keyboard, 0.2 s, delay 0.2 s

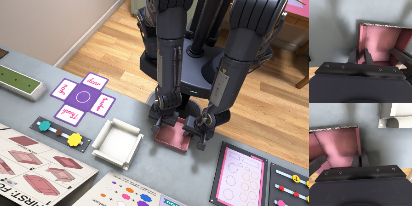R 90 728 324, -1 100 1, -94 -1 35, 6. L 210 724 278, -15 99 6, -92 -16 35, 22. Base. Camera 745, 7 86 51, 100 -9 0

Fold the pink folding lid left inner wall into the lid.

R> x6 L> x1
